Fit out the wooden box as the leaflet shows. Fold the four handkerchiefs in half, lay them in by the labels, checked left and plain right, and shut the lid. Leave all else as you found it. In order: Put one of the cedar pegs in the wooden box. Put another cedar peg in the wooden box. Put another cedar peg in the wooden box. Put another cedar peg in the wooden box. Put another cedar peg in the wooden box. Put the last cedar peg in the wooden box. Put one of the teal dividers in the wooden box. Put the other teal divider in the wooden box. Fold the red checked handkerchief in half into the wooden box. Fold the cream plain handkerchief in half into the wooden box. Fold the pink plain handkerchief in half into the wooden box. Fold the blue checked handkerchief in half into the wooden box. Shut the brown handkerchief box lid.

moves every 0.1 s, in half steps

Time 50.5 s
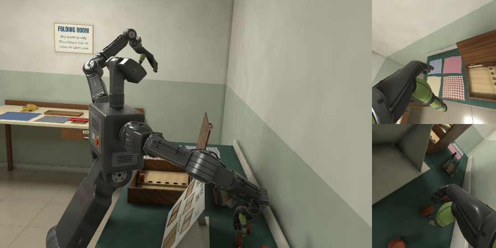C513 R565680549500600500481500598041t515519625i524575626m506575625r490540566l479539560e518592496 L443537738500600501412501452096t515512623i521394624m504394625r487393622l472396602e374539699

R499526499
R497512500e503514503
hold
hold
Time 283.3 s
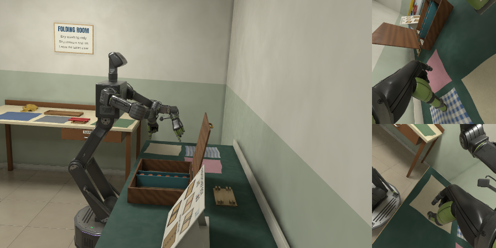C513 R443663825500600500500500600010t515529624i515565626m506544574r490540566l479539560e432599728 L499662827544590499501500600072t515512623i515395624m506456574r490459566l479461560e443625915

B499524500
B499516500
B499508500
hold
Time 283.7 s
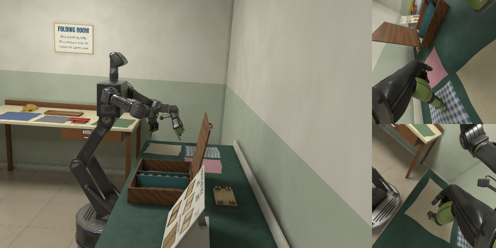C513 R443663833500600500500500600010t515529624i515565626m506544574r490540566l479539560e432599736 L499662834544590499501500600072t515512623i515395624m506456574r490459566l479461560e443625922

hold
hold
hold
hold
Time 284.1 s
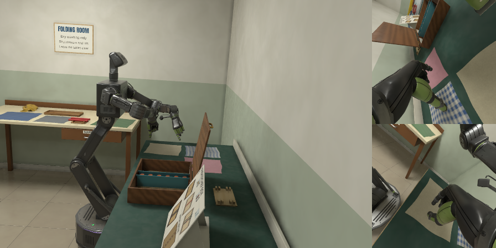C513 R443663832500600500500500600010t515529624i515565626m506544574r490540566l479539560e432599736 L499662833544590500501500600072t515512623i515395624m506456574r490459566l479461560e443625922

Rt500499500i500501499 Lt500497501i500501500
R496502510t500491500i500509499 L498502508500500504500t500486501i500511501
R496508516i500509500 L498506512500502506500i500512501
R496514522500502500500 L500512518500502510500t500488500i500515501
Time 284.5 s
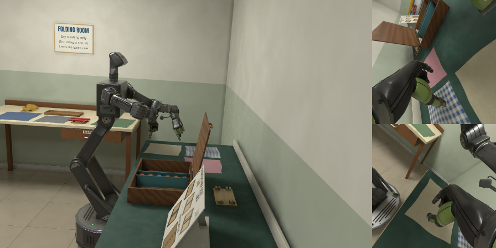C513 R443664834500600500500500600020t515522624i515571625m506544574r490540566l479539560e433599737 L498663835542591500501500600056t515501625i515405625m506456574r490459566l479461560e442625923

R494516528 L500516522500502512500t500489500i500514501
R492516532500502500500 L500516524500502512500t500487500i500513500
R494516532 L498516524500502514500t500487500i500511500
R494516530502504500500 L498516524500502514500t500489500i500506500
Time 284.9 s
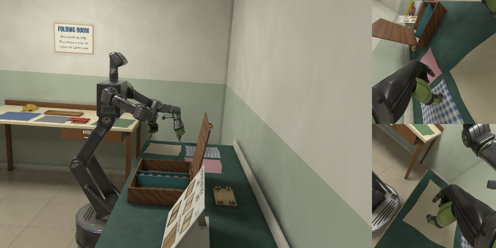C513 R442668840500600500502500600024t515520624i515573625m506544574r490540566l479539560e437603743 L498667839533595499503500600033t515487624i515421625m506456574r490459566l479461560e442625924

R494516528 L500516522500502512500t500498500i500505500
R494516528 L500516522500502512500t500498500i500504500
R494518530500502498500 L500514522500502514500t500498500
R494518530 L500514524500502514500t500496499i500505499m500500499l500500499
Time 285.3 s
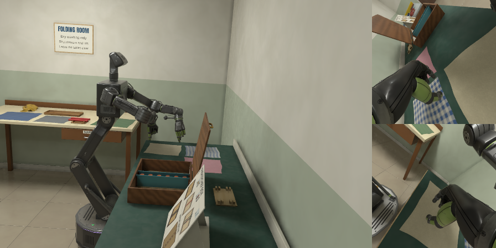C513 R441672846500600501504499600024t515520624i515573625m506544574r490540566l479539560e439608748 L499671844523597499504500600026t515482625i515426626m506456574r490459566l479461560e441625924

R494516530500502500500 L500516522500502514500t500498500i500501500m500501500l499500500
R494516528 L498516522500502512500m500500501l499500500
R494516528502502500500 L498516522500502512500m500500501l500500501
R494516530 L500516522500502514500l501500500
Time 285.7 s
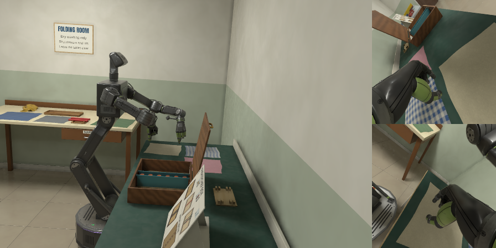C513 R440676853500600501505499600024t515520624i515573625m506544574r490540566l479539560e441613754 L498675849513599498506501600024t515480624i515427626m506457575r490459566l478461560e441626924

R494516530500502500500 L500516522500502514500
R494518528500504500500 L500516522500502512500
R494516528 L500516522500502512500
R494512522 L498512516500500510500
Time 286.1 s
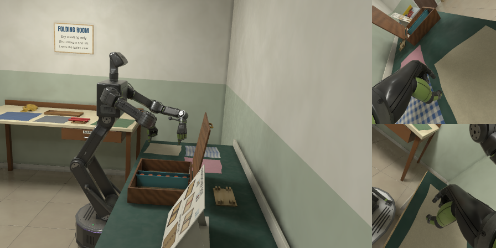C513 R439680859500600501507499600024t515520624i515573625m506544574r490540566l479539560e442618760 L499679854503600498507502600024t515480624i515427626m506457575r490459566l479461560e442626922

R496508514 L498506510500500506500
R496504506 L498502506
L498500502500500502500
hold
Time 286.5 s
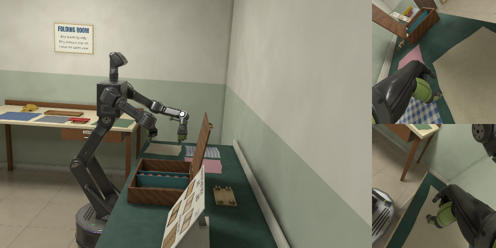C513 R439682861500600501507499600024t515520624i515573625m506544574r490540566l479539560e442619762 L498681856500600498507502600024t515480624i515427626m506457575r490459566l479461560e442627922

R498498500
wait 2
R498498498
L498498498
hold
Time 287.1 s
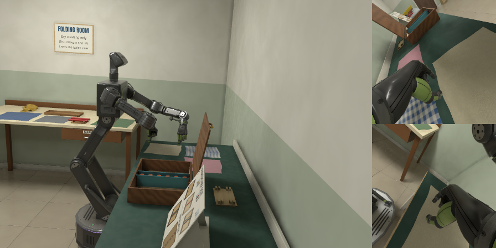C513 R439682861500600501507499600024t515520624i515573625m506544574r490540566l479539560e442619762 L498681855500600498507502600024t515480624i515427626m506457575r490459566l479461560e442627921

hold
hold
R498506500 L498506500
R498516498 L498514500
R498524498e498508502 L498524500
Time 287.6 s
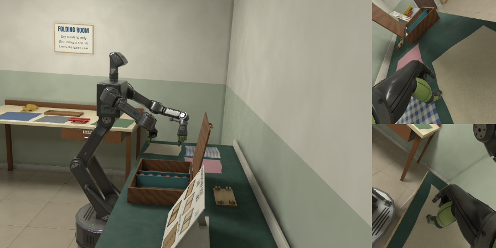C513 R439684861500600501507499600024t515520624i515573625m506544574r490540566l479539560e442620762 L498683855500600498507502600024t515480624i515427626m506457575r490459566l479461560e442627921

R498528498e496510502 L498528500
R498530500e494514504 L498530498
R498530500e494514504 L498528498
R498524498e496510502 L496524500
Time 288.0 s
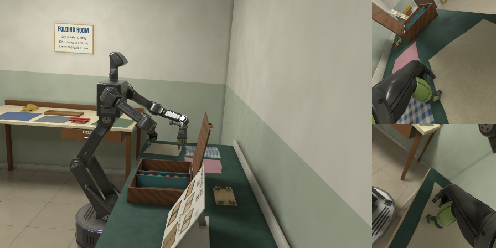C513 R439691860500600501507499600024t515520624i515573625m506544574r490540566l479539560e441623762 L498690855499600498507502600024t515480624i515427626m506457575r490459566l479461560e441629918

R498516498 L498514500
L498504500
R498500502
L498498500
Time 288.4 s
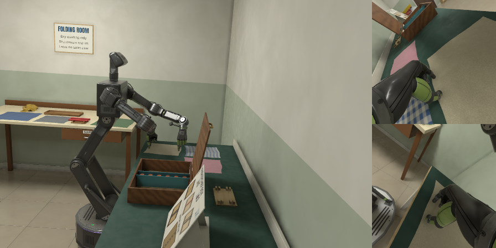C513 R439692860500600501507499600024t515520624i515573625m506544574r490540566l479539560e440624763 L498692855500600498507502600024t515480624i515427626m506457575r490459566l479461560e441630918

R498498500
hold
R498500500 L498500498
R498504500 L498502498
R498504500 L498502500
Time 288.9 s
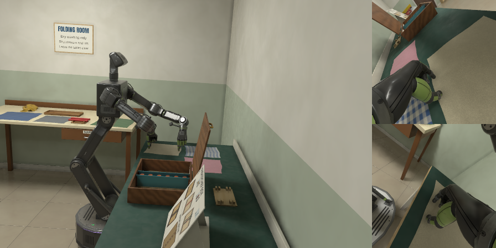C513 R439693861500600501507499600024t515520624i515573625m506544574r490540566l479539560e440624763 L499692855500600498507502600024t515480625i515427626m506457575r490459566l479461560e441630917

R498506498 L498504500
hold
R498504498t501501501 Lt499499500
Lt499498500
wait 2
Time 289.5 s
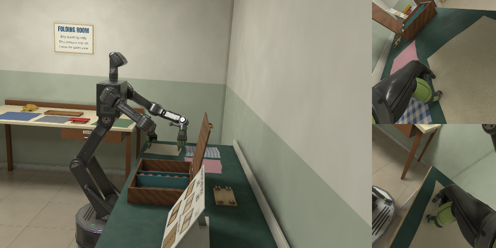C513 R439693861500600501507499600024t514520625i515574625m506544574r490540566l479539560e440624763 L499692855500600498507502600024t516481625i515427626m506457575r490459566l479461560e441630917

Rt501506500i500495500 Lt499494500i499506500
hold
Ri500495500 Li500506500
R498504500t501502500i500495500 Lt499499500i500507500
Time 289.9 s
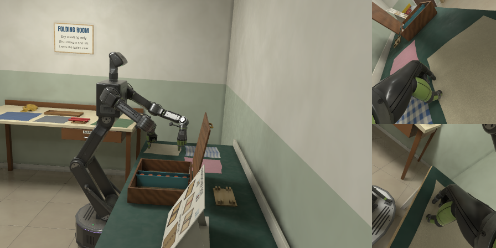C513 R439693860500600501507499600020t514521625i515569626m506544574r490540566l479539560e440624763 L499692855500600499507501600020t516480625i515433626m506457575r490459566l479461560e441630917

Ri500495500 Li500507500
R498502500i500494500 L498502500i500507499
Ri500494500 Lt499499499i501507499
Ri500494500 Li501506500
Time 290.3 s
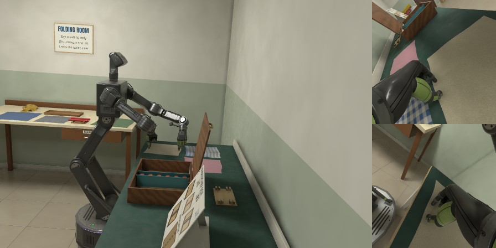C513 R439693860500600501507499600017t515521625i516562626m506544574r490540566l479539560e440624763 L499692855500600498507502600017t516480625i516442625m506457575r490459566l479461560e441630917

R498504500i500494500
Ri500494500 L496504502i500504500
Ri501494500 Li500506500
R498502500t500502499i501493499 Li501506499
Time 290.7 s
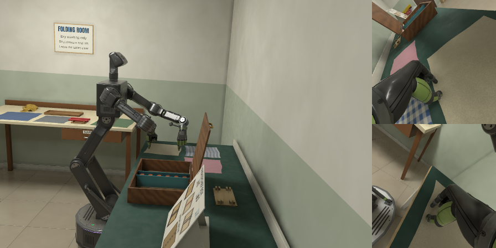C513 R439693860500600501507499600014t515521625i516555626m506544574r490540566l479539560e440624763 L499692855500600498507502600015t515481624i516445626m506457575r490459566l479461560e441630917

Ri501493499 L498504502i501507499
R498504500i501494499 Li501506498
hold
Rt500506499 Lt500497500i500499500
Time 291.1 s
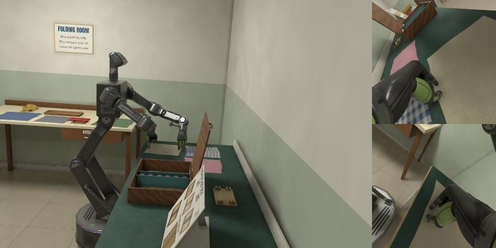C513 R439693860500600501507499600010t514521624i517547624m506544574r490540566l479539560e440624763 L499692855500600498507502600011t516480624i517452624m506457575r490459566l479461560e441630917

Rt501515498i501492497m500500498r500500498l500500498 Lt500491499i501503499m500500499r500500499l500500499
Rt501503500i500501500m500500501r499500500l501500500 Lt499493500i500500501r500501500l500499500
Rt501509499i501496498m500499500r500500499 Lt499497500l500500501
Rt500502500i499503501m500500501r500500501l500500501 Li499499500r500500501l500500501
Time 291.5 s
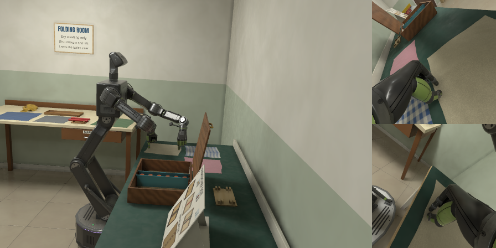C513 R439693860500600501507499600001t515525624i519540621m506543574r490540565l479539559e440624763 L499692855500600498507502600010t516479624i517452625m506457574r490460566l479461560e441630917

Rt501509499i500498499m500500499r500500499l500500499 Li500501500m500500501
Rt501504500i499506502m500500501r500500501l500500501 Lt500491499i500502500m501500500l500500499
Rt501511498i500499499m500500499r500500499l500500499 Lt500484497i501508497m500500497r500500497l500500497
Rt501505500i499506503m500500501r500500501l500500501 Lt500494499i500499500m499500500r499500500l501500500
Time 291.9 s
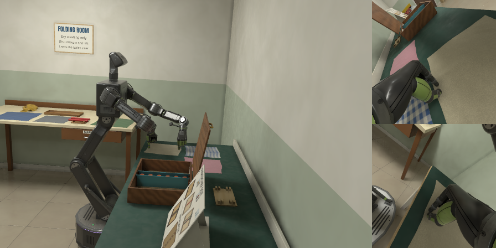C513 R439693860500600501507499600000t515526624i519539621m506543573r490540565l478539559e440624763 L499692855500600499507501600002t515473624i518457623m506456572r490460565l479461558e441630917

Rt501512498i500499500m500500499r500500499l500500499 L496502498t500490499i500503499m500500499r500500499l500500499
Rt502518495i501494497m500500497r500500497l501500497 Lt499496501i499496502m500500502r500500502l500500501
Rt502522494i502490495l501501497 Lt500494499i500499500m500500501r500500501
Rm500500497r500500497l501501497 Lt501485497i502509496m500500498r500499498l500500498
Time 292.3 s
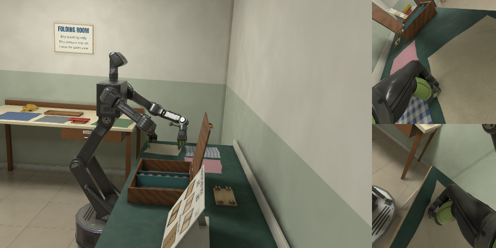C513 R439693860500600501507499600000t514530624i519539621m506543571r490540563l479540556e440624763 L498692855500600498507502600000t515470624i518456623m506457574r490460566l478461559e441630917

Rt502518495m500500497r500500497l501501498 Lt502479494i503515493m500500497r500500497l501500497
Rm500500497l500500498 Lm500500497r500500497l501499497
Rt503518494m500500497r500500497l500500498 L498502500m500500497r500500497l501499498
Rm500500497r500501497l500500498 Lm500500497r500500497l501499498
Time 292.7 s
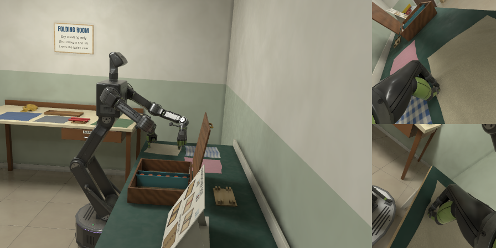C513 R439693860500600501507499600000t514531624i519539621m506543567r490540559l479540554e440624763 L498692855500600498507502600000t514468624i518459622m506456570r490459562l479460555e441630917

Rm500500497l500501498 Lt502482495m500500497r500500497l500500498
Rm500500497r500501498l500501498 Lm500500497r500500497l500500498
Rm500501498r500501498 Lt502482494m500500497l500500498
Rt503517495 Li502510495r500500498
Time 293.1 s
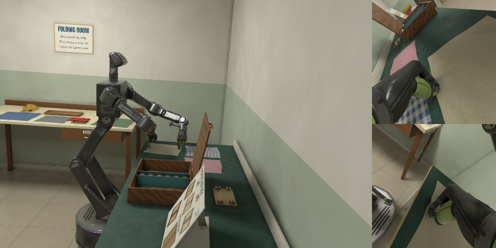C513 R439693860500600501507499600000t514531624i519539621m506544564r490541557l478541552e440624763 L498692855500600498507502600000t514467624i518459622m506456566r490460559l479460553e441630917

R500496500t502511497i500501500m500500502r500500501l500500501 L498498498t501489497i500501499m500500501r500500501l500500501
R500492500t501499500i497522505m500500506r500499504l501498503 L498492498t501502499i497480504m500500506r500501503l501502503
R498490500t501489500i497527504m500500506r500499509l500499504 L498490500t501512500i497472503m500500506r500500506l500501505
R496492500t501487501i497527502m500500506 L498490500t501514501i498475502m500500506
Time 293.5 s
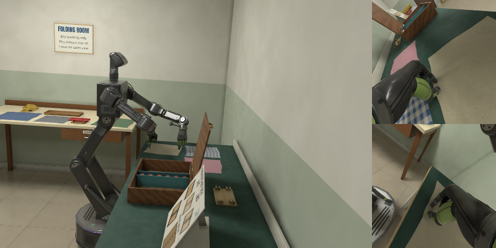C513 R439692860500600501507499600011t515527624i516561626m506544570r490540563l478540555e440624762 L499691855500600498507502600011t515472624i516438626m506457571r490460563l479461556e441630918

R498494502500502498500i498517500m500500502l500500502 L496492500502502498500i499484500m500500502r500499503l500500503
R500494502m500500502l500500502 L496494498m500500502r500500502
R500494502498502500500i500503500m500500502 L498496498502502500500r500500502l500500502
R500496502l500500502 L498496496502502500500
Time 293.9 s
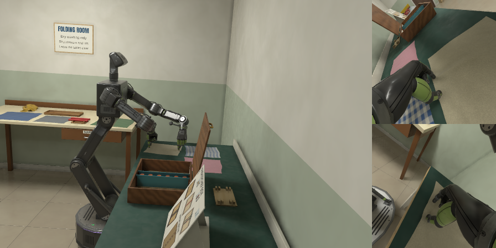C513 R439691861500600500508500600024t515520625i515573626m506544573r490540566l478540557e440624763 L498691855500600499508500600023t515479624i515427625m506457574r490460566l479461559e441630917

R500496504498502500500m500500502 L498494496502502500500m500500501
R500496504498502500500 L496494496502502500500
R500496504498502500500l501500501 L496496498502502500500
R500496502496504500500 L496496498504502500500
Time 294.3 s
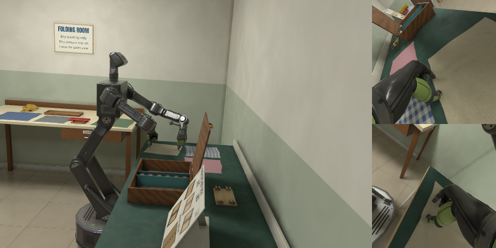C513 R440690862500600499510501600024t515520625i515574626m506544574r490540566l479540559e441624764 L498690854500600501510499600023t515480624i515427625m506457574r490460566l478461560e442629917

R500496502 L498496496504502500500
R500496504498502500500l500499501 L498496496502502498500
R502498502 L498496498502502498500
hold
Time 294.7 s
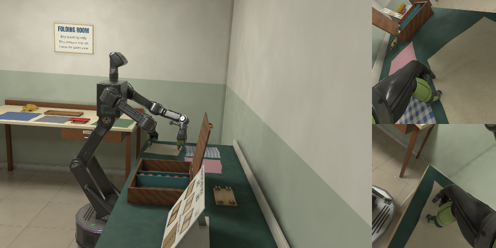C513 R440690862500600497511503599024t515520625i515574626m506544574r490540566l479539560e442624765 L498690854501600503511497599023t515480624i515427625m506457574r490460566l478461560e442629916

R498508500 L498506498
R498516500 L496516500
R498512500 L496512500
R498504500
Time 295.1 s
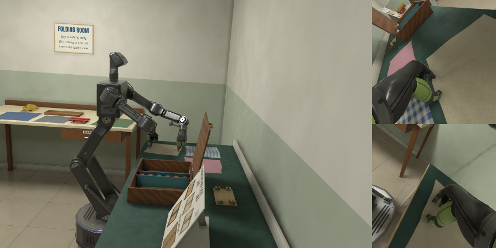C513 R440693862500600497511503599024t515520625i515573625m506544574r490540566l479539560e441625766 L498692854501600503511497599023t515480624i515427625m506457574r490460566l478461560e442629915

hold
L498500500
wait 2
R498502500 L498502500
R498504500 L498504500
R498506498 Li499499500
R498506498 L498506500
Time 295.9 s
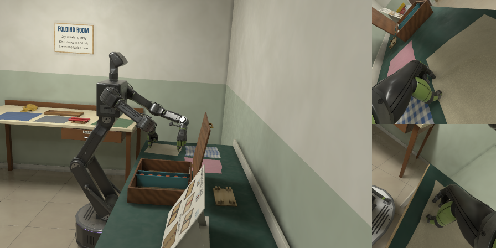C513 R440693862500600498511502599023t515520625i515573625m506544574r490540566l479539560e441625765 L498692853501600503511497599023t515480624i515428625m506457574r490460566l478461560e442629915

hold
R498506498 L498506502i499497501
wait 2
Li499496501
hold
Ri500502501
Li499495501
Rt500510500i500492500 Lt500490500i500504500
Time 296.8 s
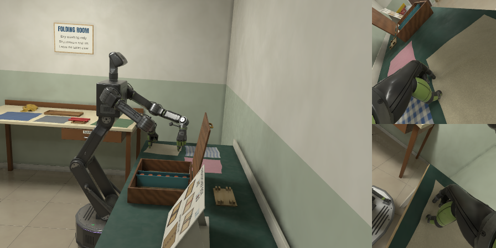C513 R440693862500600498511502599023t515520625i515572625m506544574r490540566l479539560e441625765 L498692853501600502511498599022t515480624i515428626m506457574r490460566l478461560e442629914

R498508498t500506499i500496499 Lt500489500i500505500
Rt501512497i502488497m500500498r500500498l500501498 Lt500495500i500506500
Rt502516495i503481495m500500497r500500497l501500497 Lt500496500i500506500
R498506494t501515496m500500497l501501497 Li500507500
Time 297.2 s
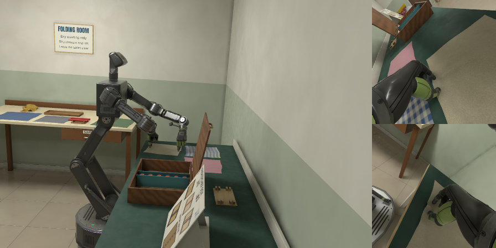C513 R440693863500600498511502599005t516533622i516563624m506544572r490540564l479539558e441625766 L498692853501600502512498599013t515471625i515431626m506457574r490460566l478461560e442630914

Rt500509498m500500497r500500497l501501497 Lt501495499i501507499m500500499
R498502498t500505499i500495499m500500497r500500497 Lt500499500i500503499m500499500
R498504500i500495499m500500497l500500498 L500506508i500506499
Rt500505499i500494499m500500497r500500497l500500498 Li500506499m500500501
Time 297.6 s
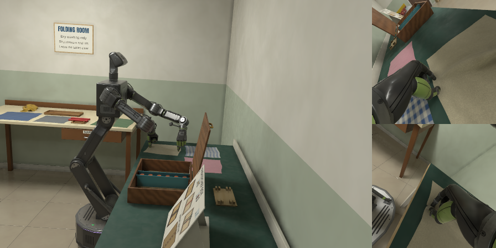C513 R440694862500600498511502599000t516540621i517555622m507544568r490540561l479540555e441626766 L498692853501600502512498599009t515468624i515432626m506456574r490460566l478461560e442630914

R500506500t500507498i501493498m500500497l500500498 Li500508499
Rm500500497r500501497l500501498 Li501508499
Rt500505499i501495499m500500497l500501498 L498506506i501509499
Rt500503500i500497500
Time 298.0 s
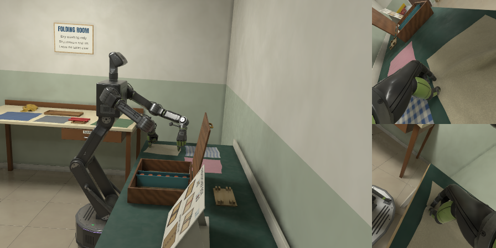C513 R440693862500600498511502599000t516539621i517554623m507544565r491541558l479541552e441625766 L498692853501600502511498599008t515469625i515435626m506456575r490460566l478461560e442629914

Rt500501500i500499500m500501498r499501499l500501499 Li501508498
Rt500500501i500501501
Rt499499501i499502501m500500501
Rt499498502i499504502m500500502r500500501l500499501
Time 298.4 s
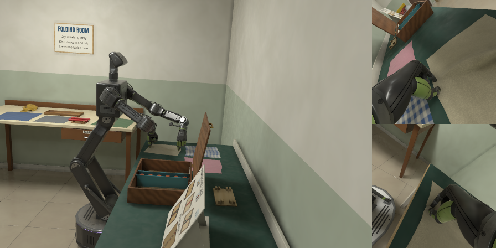C513 R440693862500600498511502599000t516539622i517554623m507544564r490542557l478542551e441625766 L498692853501600502511498599006t515469625i516439625m506456575r490460566l478461560e442630914

Rt499497501m500499503r500500503l501499502
Rt500501500i500500501m500499504r500500504l501499503 L498506508t500494500i500501500
R500508498t500507498i501494498m500500502r500500502 Li500499500
R500506498t501512496i502490496m500501499r500501499l500500499 Lt500494500
